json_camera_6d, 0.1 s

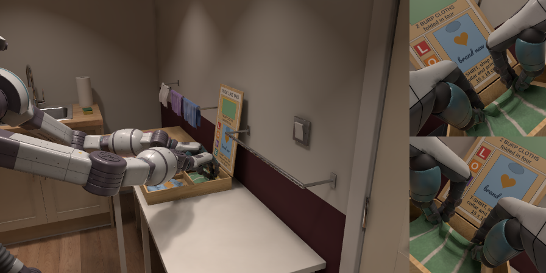R 32 178 1642, 41 71 57, 69 -65 32, 0, tips 21 46 154, 29 67 155, 6 66 154. L -8 144 1732, 52 80 30, -85 52 10, 0, tips 20 -47 154, 28 -66 155, 7 -65 153. Base. Camera 1543, -1 -95 -31
{"right": {"position": [0.032, 0.178, 1.642], "rotation": [-0.595, -0.261, 0.760, 0.688, -0.653, 0.315], "gripper": 0.000, "thumb": [0.021, 0.046, 0.154], "index": [0.029, 0.067, 0.155], "middle": [0.006, 0.066, 0.154]}, "left": {"position": [-0.008, 0.144, 1.732], "rotation": [0.080, 0.306, -0.949, -0.849, 0.520, 0.097], "gripper": 0.000, "thumb": [0.020, -0.047, 0.154], "index": [0.028, -0.066, 0.155], "middle": [0.007, -0.065, 0.153]}, "base": [0.000, 0.000, 0.000]}

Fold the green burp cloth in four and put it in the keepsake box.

{"right": {"position": [0.034, 0.180, 1.643], "rotation": [-0.595, -0.260, 0.761, 0.688, -0.654, 0.315], "gripper": 0.000, "thumb": [0.025, 0.075, 0.142], "index": [0.028, 0.046, 0.146], "middle": [0.007, 0.057, 0.150]}, "left": {"position": [-0.007, 0.146, 1.733], "rotation": [0.080, 0.303, -0.950, -0.844, 0.527, 0.097], "gripper": 0.000, "thumb": [0.025, -0.077, 0.141], "index": [0.029, -0.043, 0.146], "middle": [0.007, -0.058, 0.150]}, "base": [0.000, 0.000, 0.000]}
